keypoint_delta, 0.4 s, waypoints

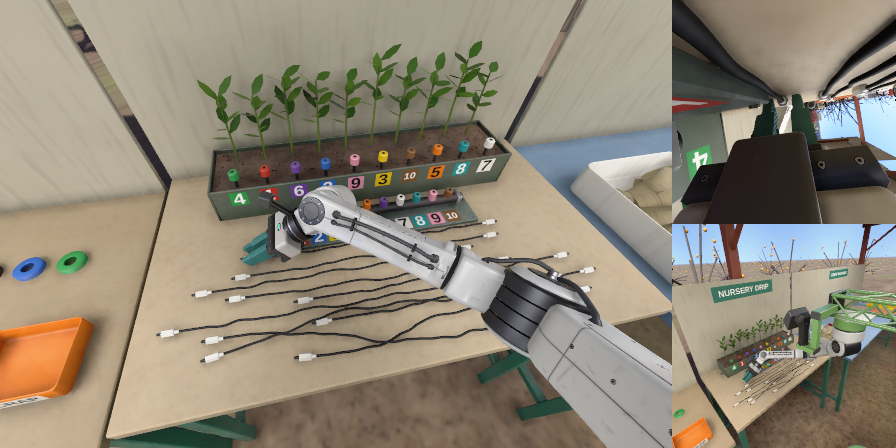R -186 518 348, -81 58 -11, 14 0 -99, 20. Base. Head -12 50. Camera 536, 0 77 64, 100 0 0

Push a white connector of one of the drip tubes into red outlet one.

R500503500503498480497498520 B500500500 E501500
